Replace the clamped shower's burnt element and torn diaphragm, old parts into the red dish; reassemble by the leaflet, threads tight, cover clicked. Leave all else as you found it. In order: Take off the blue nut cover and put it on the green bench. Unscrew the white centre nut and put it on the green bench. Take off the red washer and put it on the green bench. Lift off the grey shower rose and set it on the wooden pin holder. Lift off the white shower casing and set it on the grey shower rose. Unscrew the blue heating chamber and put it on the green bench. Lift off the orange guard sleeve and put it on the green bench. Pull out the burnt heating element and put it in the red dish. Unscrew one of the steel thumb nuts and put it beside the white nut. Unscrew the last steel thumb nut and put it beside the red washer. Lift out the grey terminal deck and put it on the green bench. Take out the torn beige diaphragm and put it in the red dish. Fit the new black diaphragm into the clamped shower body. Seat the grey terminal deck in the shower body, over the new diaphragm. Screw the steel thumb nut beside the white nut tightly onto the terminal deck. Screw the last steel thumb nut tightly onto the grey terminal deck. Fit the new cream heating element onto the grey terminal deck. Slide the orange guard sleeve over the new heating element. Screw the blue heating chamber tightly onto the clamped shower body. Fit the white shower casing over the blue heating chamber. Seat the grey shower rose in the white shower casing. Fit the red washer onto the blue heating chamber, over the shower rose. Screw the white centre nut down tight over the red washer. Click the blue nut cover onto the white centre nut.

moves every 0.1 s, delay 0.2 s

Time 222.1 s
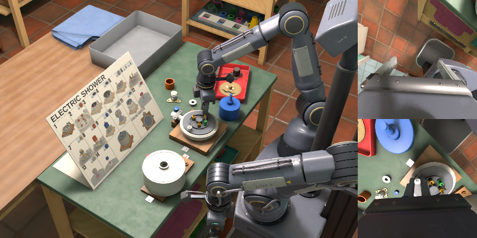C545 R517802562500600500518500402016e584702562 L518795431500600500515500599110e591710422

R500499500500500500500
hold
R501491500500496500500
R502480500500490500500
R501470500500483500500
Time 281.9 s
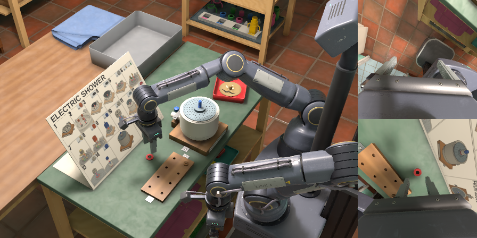C545 R466809522501600500448500585043e536744556 L518795431500600500515500599110e592710423

R501499500
hold
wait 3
R502498501
hold
hold
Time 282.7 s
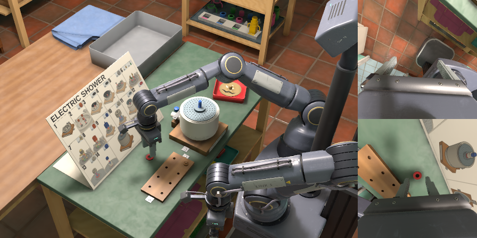C545 R466811522500600500448500585043e536744556 L518795431500600500515500599110e591710422

hold
R501506500
R501513499
R501518500e497511505
R501516500500499501500e497509505
R501513501
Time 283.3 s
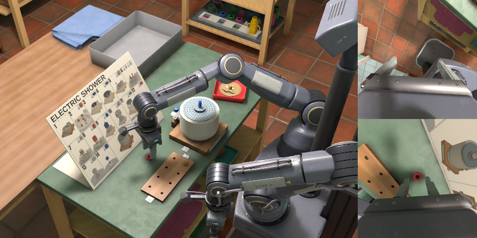C545 R466815521501600500448500585043e536745556 L518795431500600500515500599110e591710422

R501509500
R501505500
hold
hold
R501498500500500500460
